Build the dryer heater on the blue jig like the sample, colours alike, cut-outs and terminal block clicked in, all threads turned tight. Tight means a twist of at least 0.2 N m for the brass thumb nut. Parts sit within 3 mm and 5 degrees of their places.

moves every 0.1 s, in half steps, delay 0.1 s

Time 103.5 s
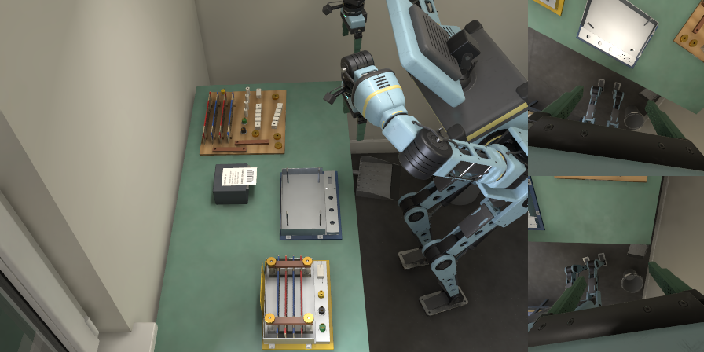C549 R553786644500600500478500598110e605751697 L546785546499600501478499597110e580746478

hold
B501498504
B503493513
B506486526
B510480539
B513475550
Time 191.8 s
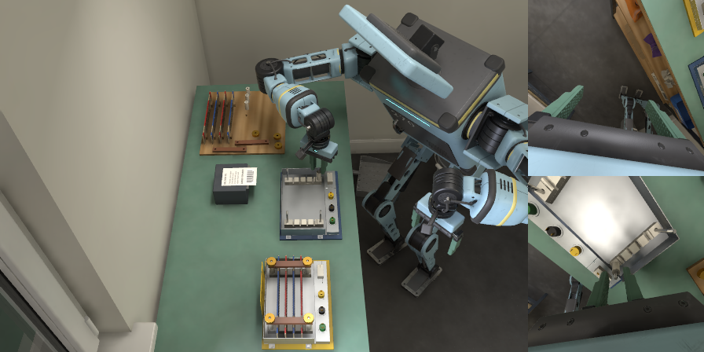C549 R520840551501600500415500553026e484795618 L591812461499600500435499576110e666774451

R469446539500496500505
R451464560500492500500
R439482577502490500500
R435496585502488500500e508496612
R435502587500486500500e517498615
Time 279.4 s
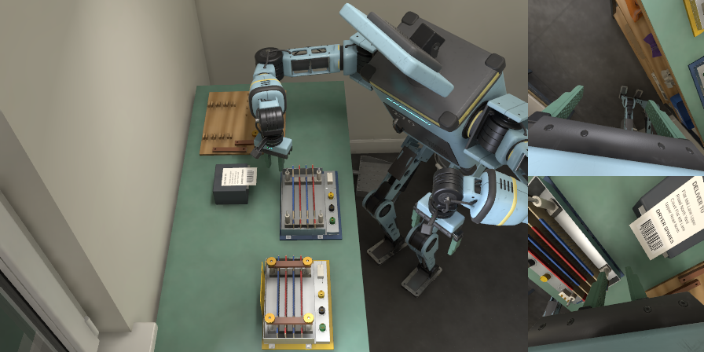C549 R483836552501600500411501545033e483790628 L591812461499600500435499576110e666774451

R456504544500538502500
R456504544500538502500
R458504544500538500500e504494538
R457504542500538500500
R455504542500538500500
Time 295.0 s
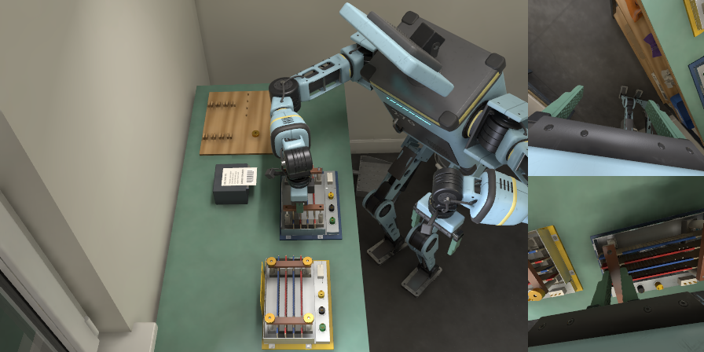C549 R503836508501600500504500600017e496789584 L591812461499600500435499576110e666773451

hold
hold
hold
R500506502
R500512502
R500518502
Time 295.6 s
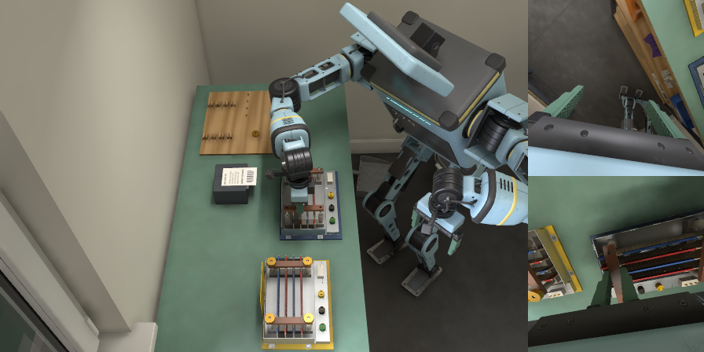C549 R503837508501600500504500600017e496789584 L591812461499600500435499576110e666773451

R500518500
R500512500
hold
hold
R500510500
R500518500
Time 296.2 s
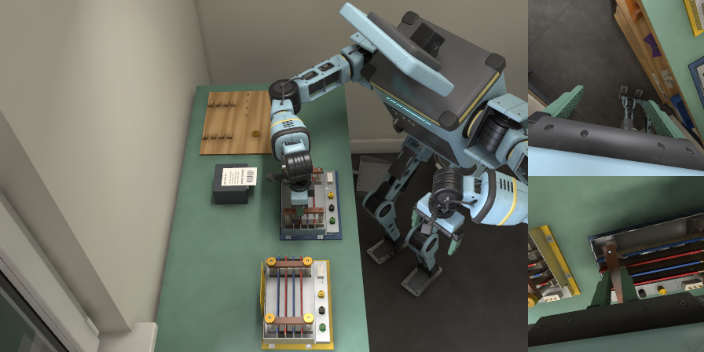C549 R503840508501600500504500600017e496791584 L591812461499600500435499576110e666773451

R500522500
R500518500
R500510500
hold
hold
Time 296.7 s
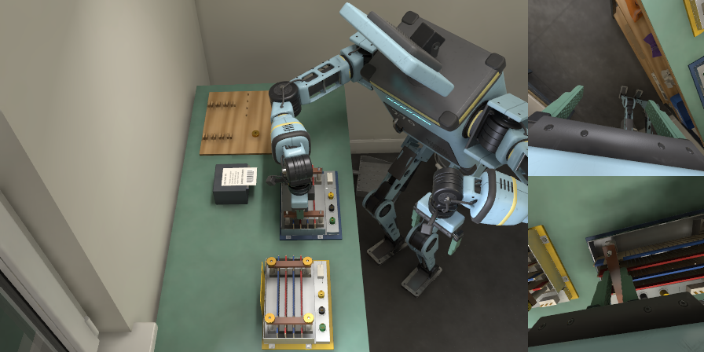C549 R503844508501600500504500600017e496793584 L592812461499600500435499576110e666773451

R500504500500500500512
hold
hold
hold
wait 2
R500482500
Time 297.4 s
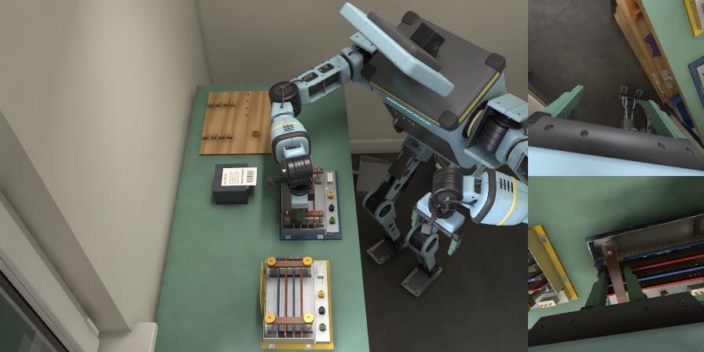C549 R503844508501600500504500600029e496793584 L591812461499600500435499576110e666773451

R500462500
R498444509e495464503
R491440523500496500513
R479454549500484500500
R471472573502472500500
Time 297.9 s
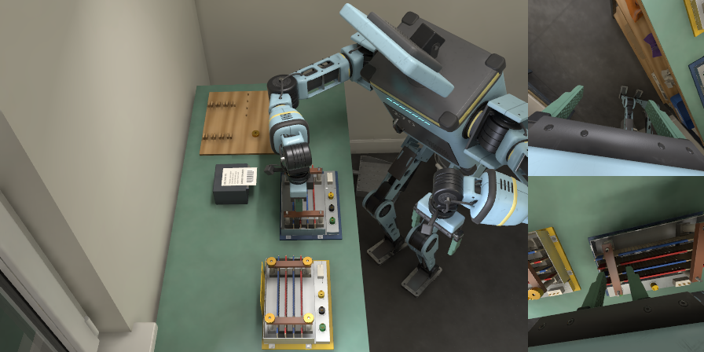C549 R502833512501600500501500600042e494787586 L592812461499600500435499576110e666774451

R468488585502466500500
R469500582500464500500
R471506580500462500500
R469508580502462500500e479502580
R469510582502462500500
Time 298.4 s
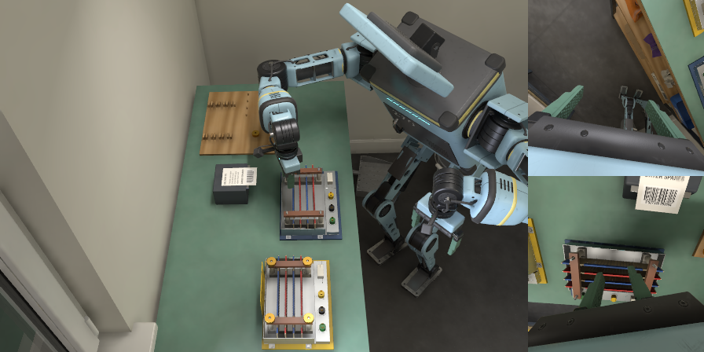C549 R494831534501600500468500595042e486788607 L591812461499600500435499576110e666774451

R469508582500462500500
R469508580500462500500
R469510580502462500500
R471510580502462500500
R471508582502462500500
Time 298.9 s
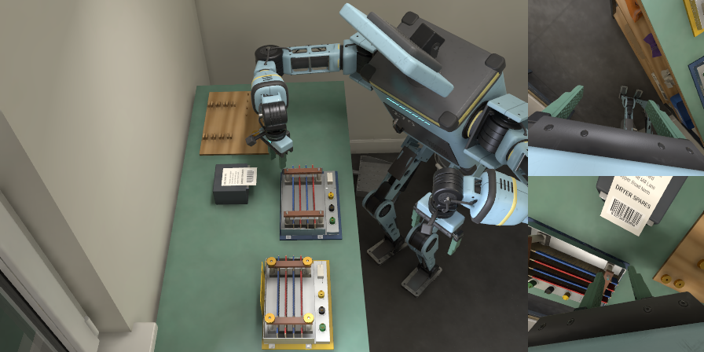C549 R486833556500600500437500578042e483790629 L591812461499600500435499576110e666774451

R469508582500462500500e511496582
R469508580500462500500
R469508580500462500500
R471510580502460500500
R471508580502460500500
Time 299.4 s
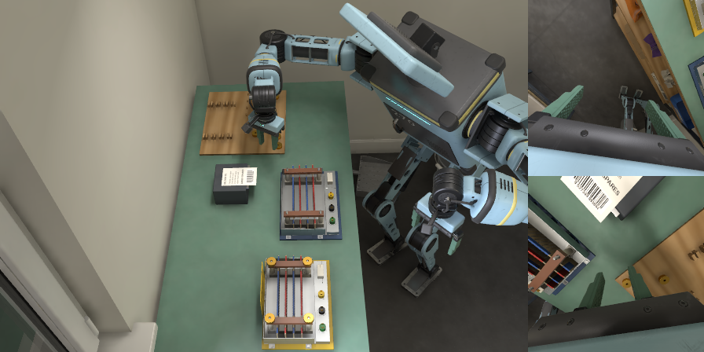C549 R478836578500600500414500551042e487790652 L591812461499600500435499576110e666774451

R469508580500462500500
R469510580500462500500
R469514580502462500500
R469524582502466500500
R471534580500470500500
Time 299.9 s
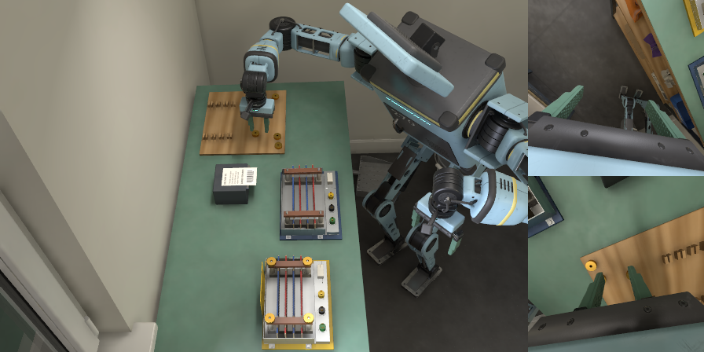C549 R470839600500600501401500517042e495790670 L591812461499600500435499576110e666774451

R478544561500480500500
R485546537
R493538514
R499526504500500500500
R500516500
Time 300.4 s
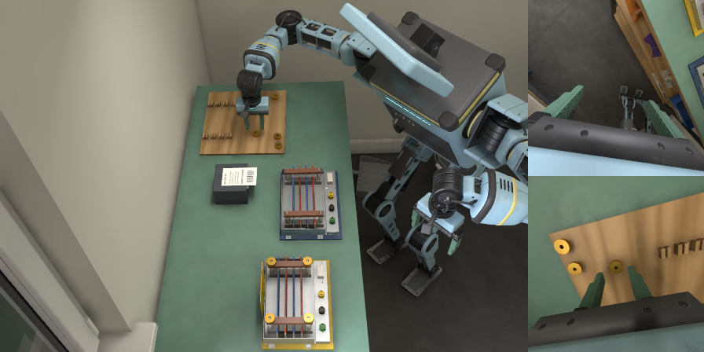C549 R466849612500600501400500506042e502790679 L591812461499600500435499576110e666774451

R500508500
hold
hold
hold
R498506499
R498514499
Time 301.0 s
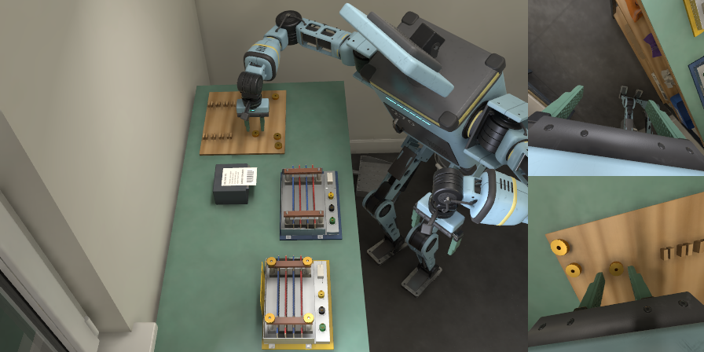C549 R466851612500600500400500505042e502790679 L591812461499600500435499576110e666774451

R498522499
R500526500
R500522500
R500514500
R500508500
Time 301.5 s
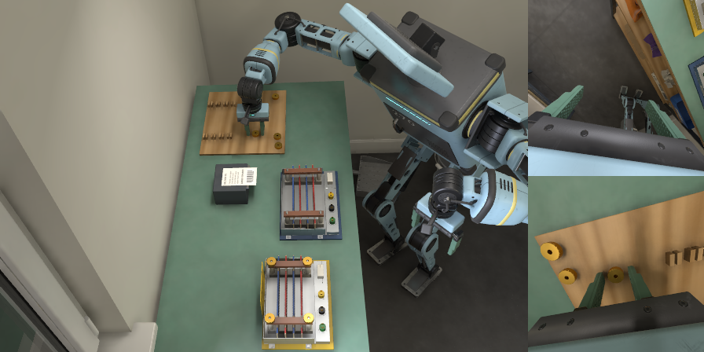C549 R466856612500600500400500505042e501792679 L591812461499600500435499576110e666774451

hold
hold
hold
R500500500500500500460
R500500500500500500460
R500500500500500500465
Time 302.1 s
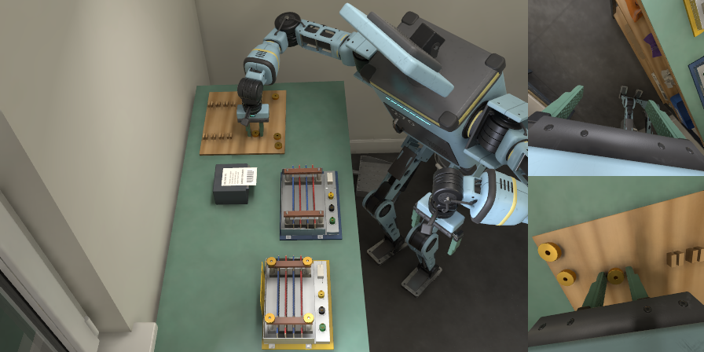C549 R466857612500600501400500505035e501792679 L591812461499600500435499576110e666774451

hold
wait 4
R501482498500498500500
R507464494500496500500
R520452480500486500500
R534448464500476500500
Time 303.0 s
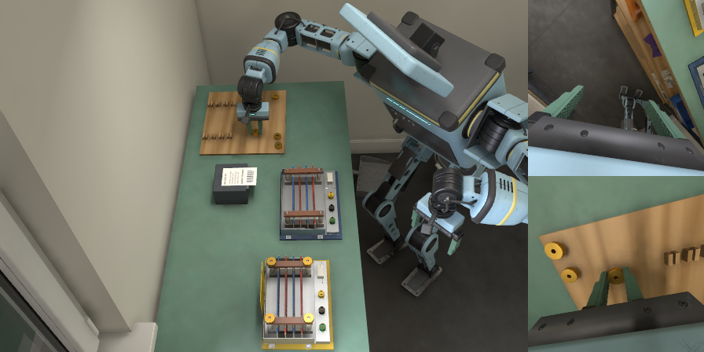C549 R466853611500600500400500504026e501791679 L591812461499600500435499576110e666774451

R544454454500468500500e482490478
R547464449500464500500
R547470449500464500500
R551476448501464498500
R550476446500462498500
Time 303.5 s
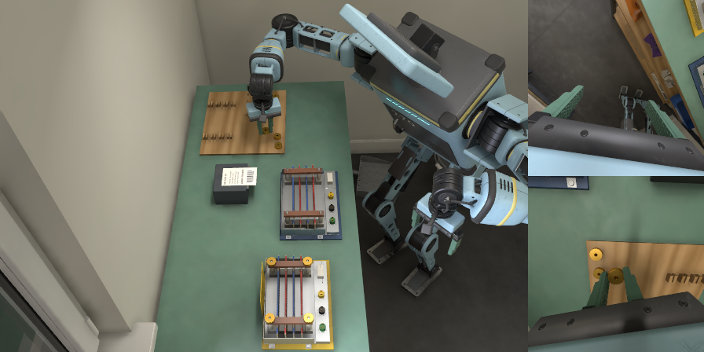C549 R476843600500600500402500479026e497790673 L592812461499600500435499576110e666774451

R550478446500462500500
R550478446500464500500
R551478448500464500500
R551478448500464500500
R550478446500464500500
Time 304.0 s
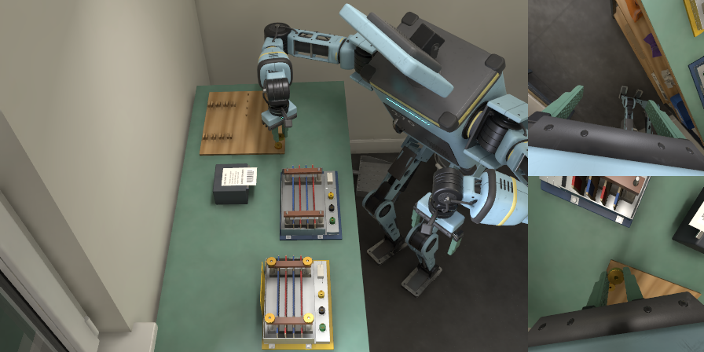C549 R491836584500600500417500444026e490790660 L591812461499600500435499576110e666774451

R548478446500464498500
R549478448500462498500
R550480446500462500500e485486434
R550480446500464500500
R550482446500464500500
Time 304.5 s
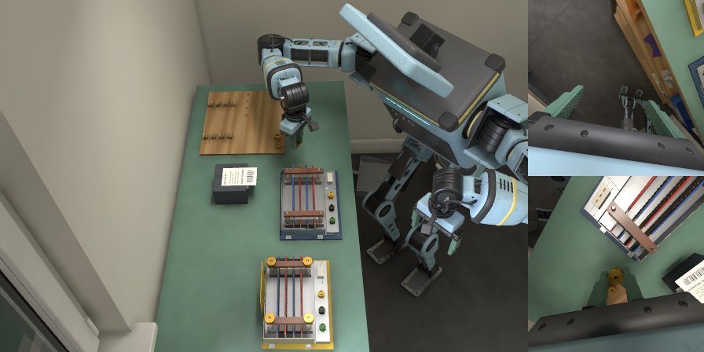C549 R504830569500600500442501419026e485788642 L591812461499600500435499576110e666774451

R552486445500464498500
R552494443500470498500
R548506446500478500500
R536524462500486500500
R520538480
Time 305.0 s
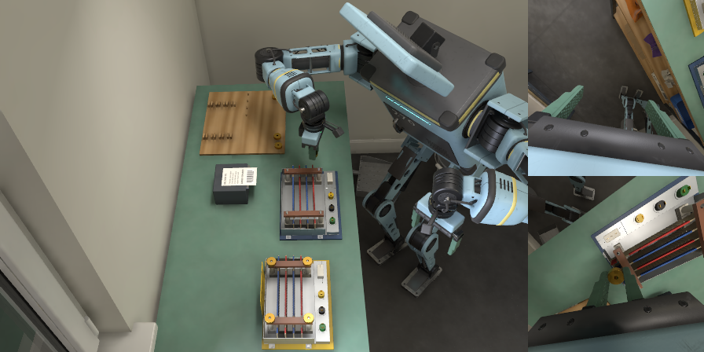C549 R518828554501600501468501405026e484787621 L591812461499600500435499576110e666773451

R507534494
R502522500
R500512500e498500507
R500506500
R500502500
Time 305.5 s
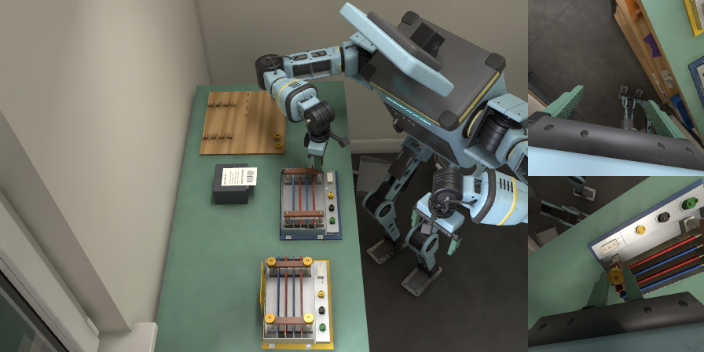C549 R520835551501600501470501405026e484791618 L591812461499600500435499576110e666773451

hold
hold
hold
R500506500498500500500
R500512500
R500520500
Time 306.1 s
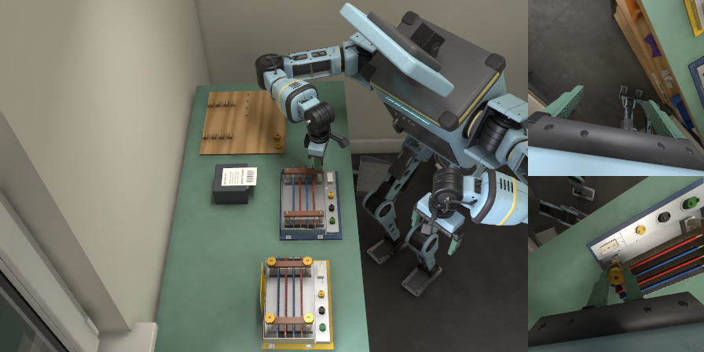C549 R520837551501600500470500405026e484791618 L591812461499600500435499576110e666774451

R500526500
R500518500
hold
hold
R500504498500516500500
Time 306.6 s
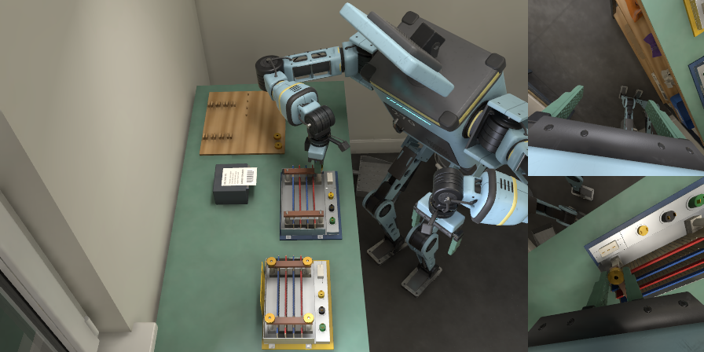C549 R520840551501600500470500405026e484793619 L592812461499600500435499576110e666774451

R500504498500536500500
R500502498500564500500
R500502498500586500500e500498498
R500502498498598500500
R500500498498602500500
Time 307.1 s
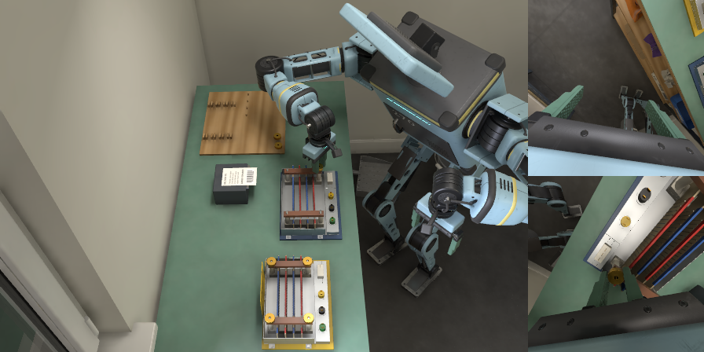C549 R520840551500600500427500432026e484793618 L591812461499600500435499576110e666774451

R500500498500602500500
R500500498500600500500e499498502
R500498498498600500500
R500498498498600500500
R500498498498600500500
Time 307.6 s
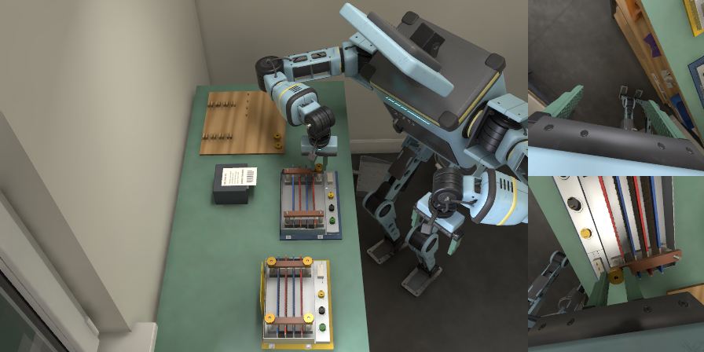C549 R520840551500600500402500519026e484793618 L591812461499600500435499576110e666773451

R500496498498600500500e499496502
R500496500498600500500
R500496500498600500500
R500494500498600500500
R500494500498602500500e500494500
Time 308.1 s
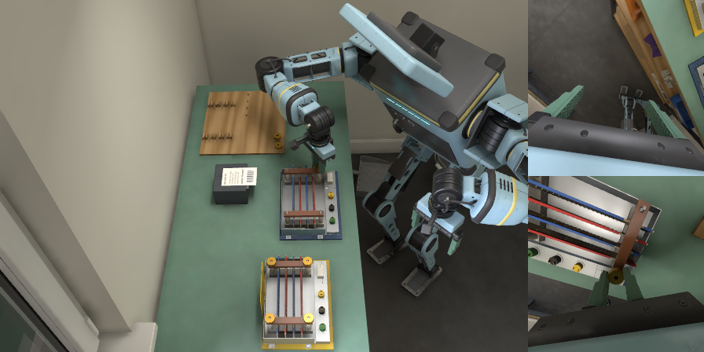C549 R520840551500600500457500590026e484794619 L591812461499600500435499576110e666774451

R500494500498606500500
R500494500498610500500
R500494500498610500500e500498500
R500494500498604499500
R500494498498566500500
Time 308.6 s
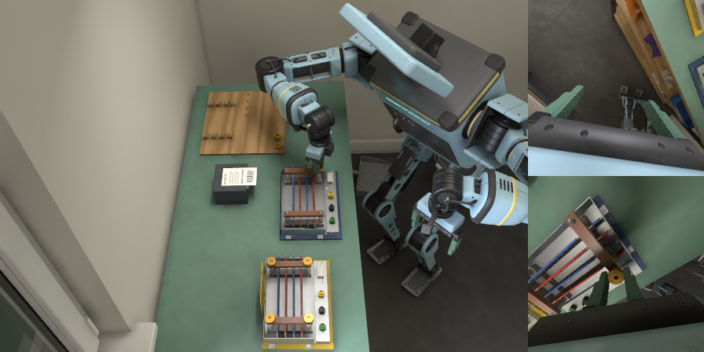C549 R520840552500600500552500585026e484794619 L591812461499600500435499576110e666774451

R500494498498524500500
hold
hold
R500494498500482500510
R500494498500462500509
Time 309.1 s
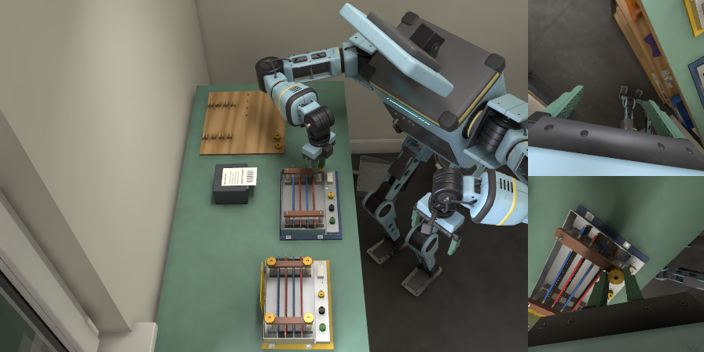C549 R520840552500600500567500574028e484794619 L591812461499600500435499576110e666774451

R500500500500432500500e500494500
R500504502500408500500
R500502502500398500500
R500502500500396502500
R500500500500394502500e500496500
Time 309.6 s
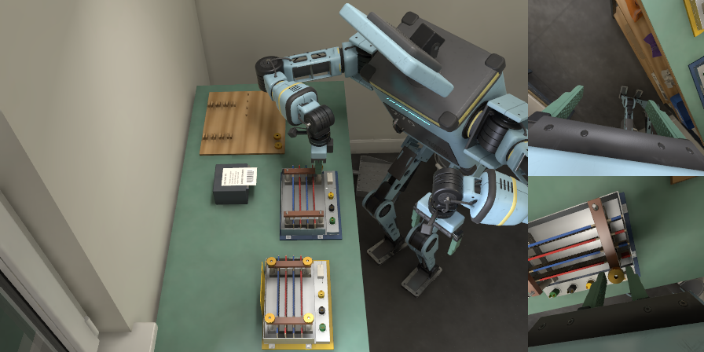C549 R520840552501600500509500600035e484794619 L591812461499600500435499576110e666774451

R502500500502394500500
R500500500502396500500
R500502500502396500500
R500500500500394500500e500496500
R500500500500394500500
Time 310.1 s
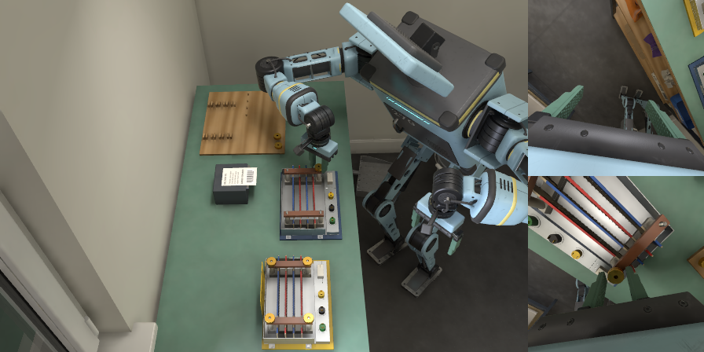C549 R520840551500600500416500555035e484794619 L591812461499600500435499576110e666774451

R500500500500396502500
R500502500500396502500
R500500500502394500500e499496502
R500500500502394500500
R500500500500396500500
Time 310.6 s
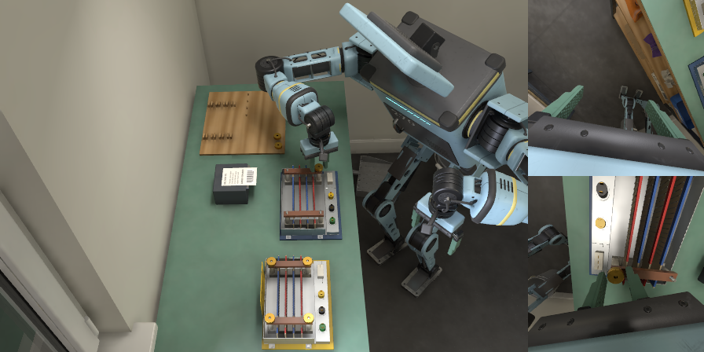C549 R520840551500600500408500461035e484793619 L591812461499600500435499576110e666774451

R500502500500396500500
R500500500500396502500e500494498
R500500500500394502500
R500500500500394500500
R500500500502396500500
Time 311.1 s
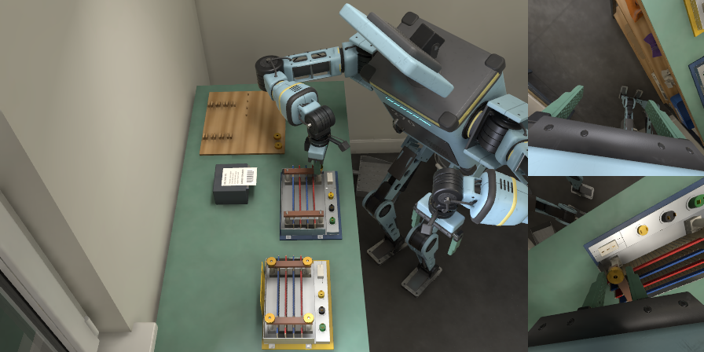C549 R520840551500600500471500404035e484793619 L592812461499600500435499576110e666774451

R500500500502396500500e499496502
R500500500500394500500
R500500500500394500500
R500502500500396500500
R500502500500396500500e500496500
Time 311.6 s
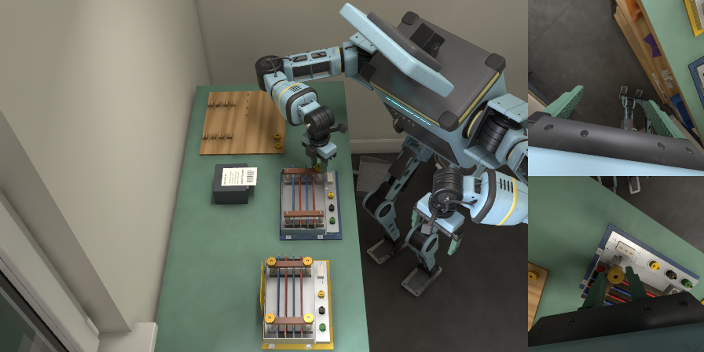C549 R520840551501600500571500429035e484793619 L591812461499600500435499576110e666774451

R500500500500394502500
R500498500500394502500
R500500500500400500500
R500502500500422500500
R500500500500452500465
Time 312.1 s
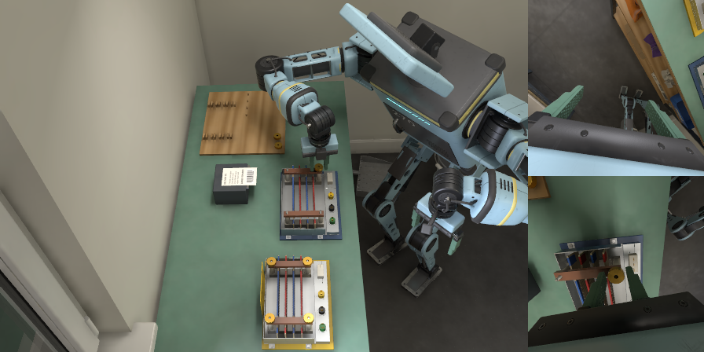C549 R520840551500600500599500516035e484793619 L591812461499600500435499576110e666774451

R500500500500490500500
R500500500500526500500e500494500
R500500500500564500500
R500500500500594500500
R500500500500606500500
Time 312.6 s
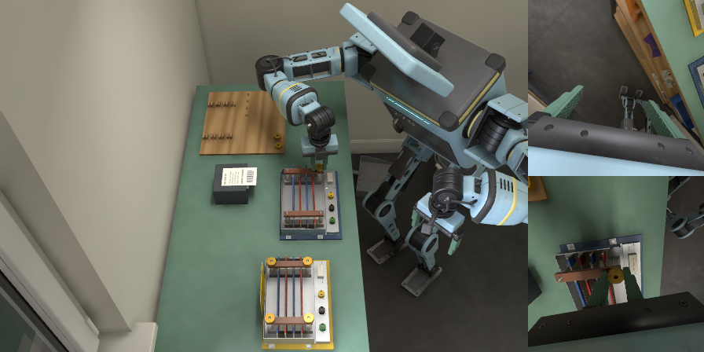C549 R520840551500600500600500496026e484793619 L591812461499600500435499576110e666773451

R500500500500608500500e500498498
R500500500498608500500
R500498500498606500500
R500498500498606499500e500498502
R500498500498608499500
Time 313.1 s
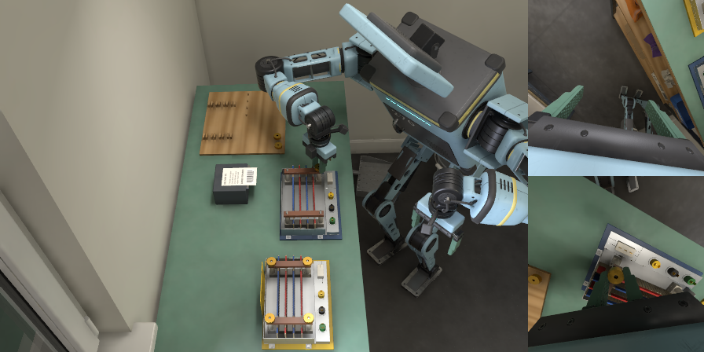C549 R520840552500600500551500414026e484793618 L591812461499600500435499576110e666774451

R500498500498608500500
R500498500498608500500
R500498498498608500500e500496500
R500498498498608500500
R500498498498608500500
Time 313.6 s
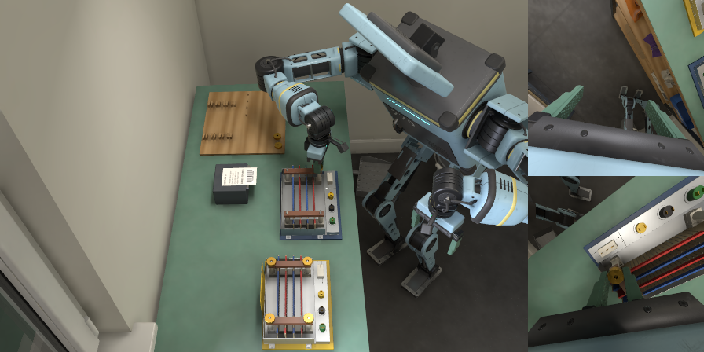C549 R520840552500600500455500411026e484793618 L591812461499600500435499576110e666774451

R500498498498608500500
R500498498498608500500e499496502
R500496498498608500500
R500496498498608500500
R500496498496608501500
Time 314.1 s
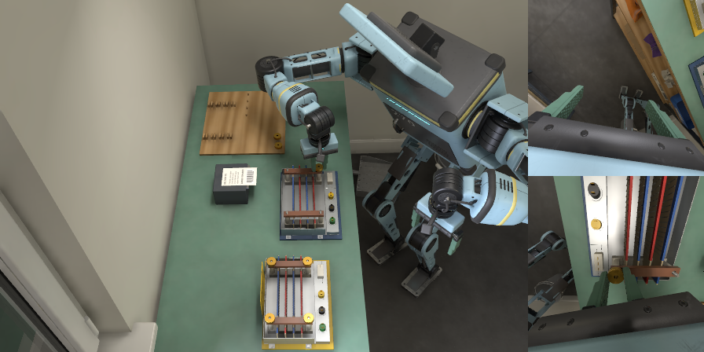C549 R520840552501600501401501490026e484793618 L591812461499600500435499576110e666774451

R500496498497608503500e500494500
R500496498498608500500
R500496498498606500500
R500496498498606500500
R500496498498608500500e500494500
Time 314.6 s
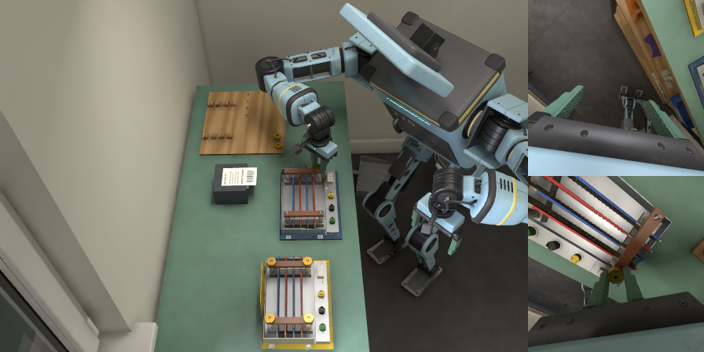C549 R520840552501600500437500578026e484794619 L591812461499600500435499576110e666774451

R500496498498608500500
R500496498498610500500
R500496498498612500500
R500496498498612500500e500496500
R500496498498604500500
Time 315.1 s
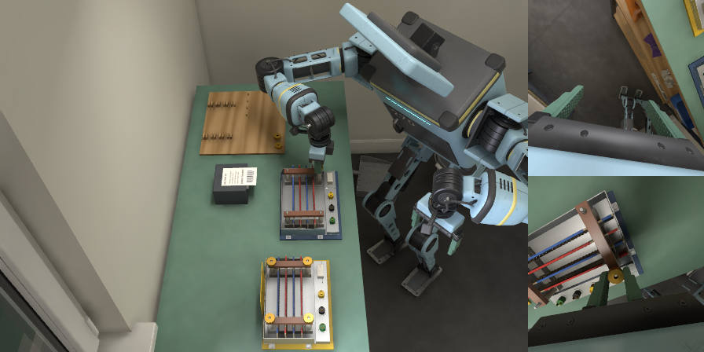C549 R520840552501600500534500594026e484794618 L591812461499600500435499576110e666774451

R500496498498566500500
hold
hold
hold
R500496498498484500510
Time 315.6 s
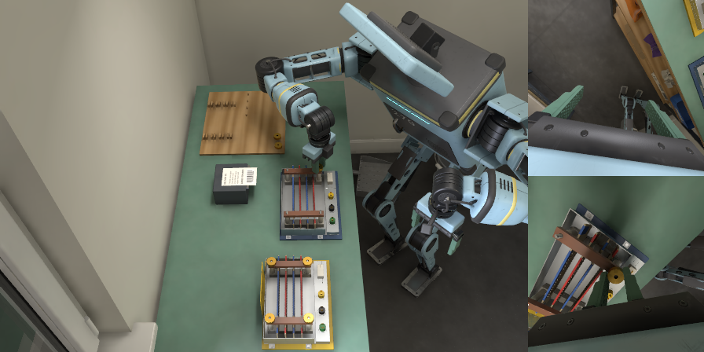C549 R520840552501600500568499574026e484794618 L591812461499600500435499576110e666773451

R500496498498462500509
R500498502500432502500
R500500502500408502500
R500502500502396500500e500494498
R500502500502396500500
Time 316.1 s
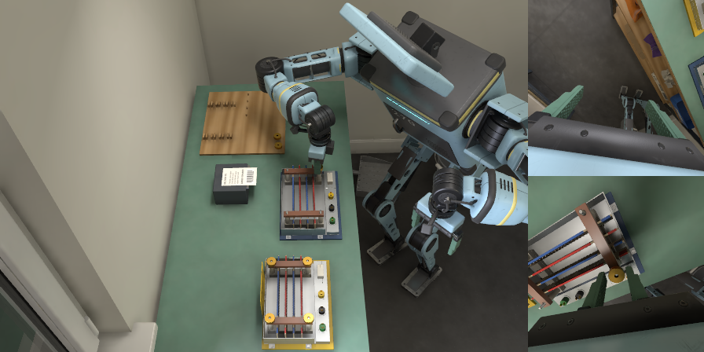C549 R520840551500600500518500598035e484794618 L591812461499600500435499576110e666773451

R500500500500396500500
R500500502500394500500
R500500502500394500500e500496502
R500500500500396502500
R500500498500396502500
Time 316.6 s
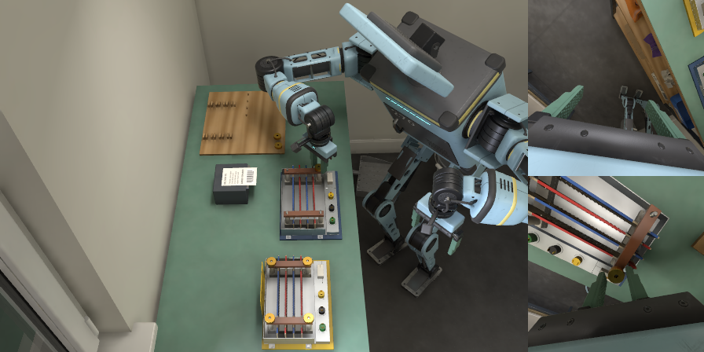C549 R520840551500600499428501570035e484794619 L591812461499600500435499576110e666774451

R500502500502394500500
R500500500502394500500e500496498
R500500500500396502500
R500500500500396502500
R500500500502396500500
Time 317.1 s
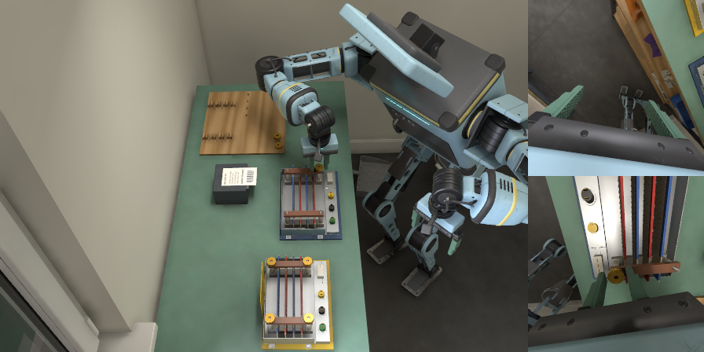C549 R520840551500600499402500480035e484793619 L591812461499600500435499576110e666774451

R500502500502394500500e500496500
R500502500500394500500
R500500500500396500500
R500500500500396500500
R500500500500394502500e499496502
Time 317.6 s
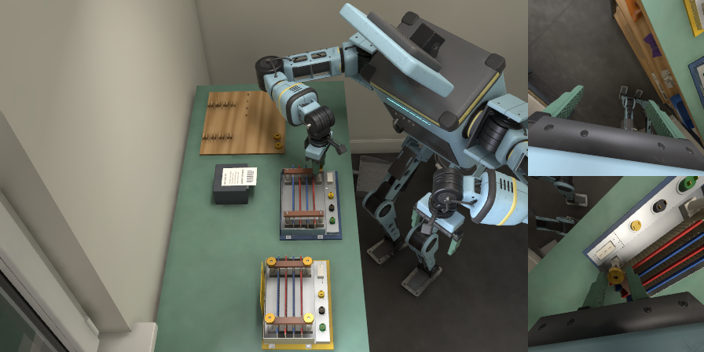C549 R520840551501600500462500408035e484793619 L591812461499600500435499576110e666774451

R498500500500394502500
R500500500500396500500
R500502500502396500500
R500500500502394500500e500496498
R500500500500394500500
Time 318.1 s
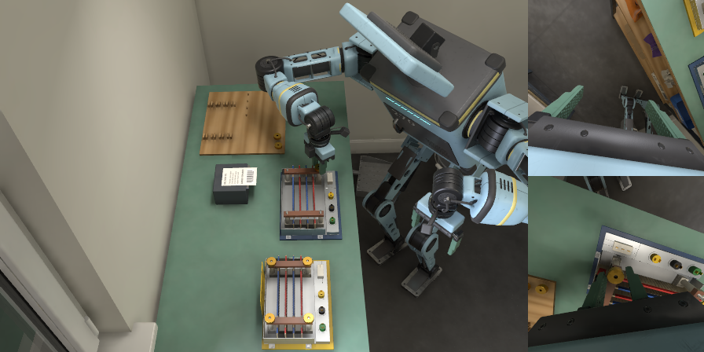C549 R520840551500600500556500417035e484793619 L591812461499600500435499576110e666774451

R500500500500396500500
R500500500500396500500
R500500500500396500500e501494498
R500500500500400500500
R500500500500422500500
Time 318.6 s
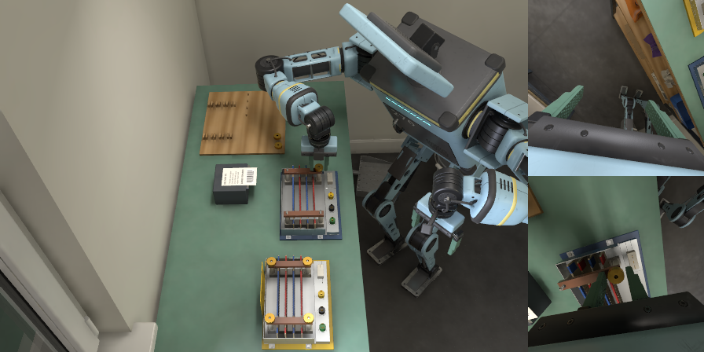C549 R520840551500600500600500499035e484793619 L591812461499600500435499576110e666774451

R500502500500450500465
R500500500500490500500
R500500500500526500500
R500500500500564500500
R500498500500594500500e500496500
